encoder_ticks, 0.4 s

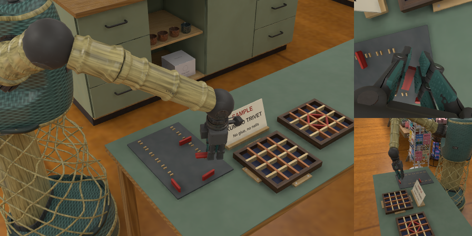R joints 134 41 20 94 -38 -54 4, 771 -376 94, -3 23 -97, 14 -96 -23, 17. Torso joints 622. Base. Camera 747 -1398 982, -7 80 -59, 100 7 -3
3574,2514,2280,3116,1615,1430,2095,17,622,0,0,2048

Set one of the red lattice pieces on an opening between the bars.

3519,2575,2338,3026,1719,1412,2100,0,620,0,0,2048
